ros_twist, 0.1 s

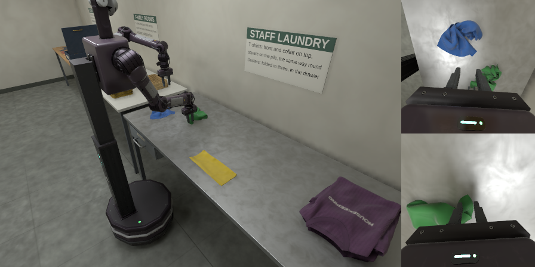R 528 -22 831, 8 7 -99, -100 3 -8, 27. L 486 228 1065, 0 1 -100, 100 -2 0, 37. Base. Camera -302 -1340 1693, 48 69 -54, 81 -59 -4

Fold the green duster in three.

right_twist: {linear: {x: -0.005, y: -0.005, z: -0.021}, angular: {x: 0.00, y: 0.00, z: 0.00}}
right_gripper: {position: 0.027}
left_twist: {linear: {x: 0.000, y: 0.000, z: 0.000}, angular: {x: 0.00, y: 0.00, z: 0.00}}
left_gripper: {position: 0.037}
cmd_vel: {linear: {x: -0.003, y: -0.001}, angular: {z: 0.00}}
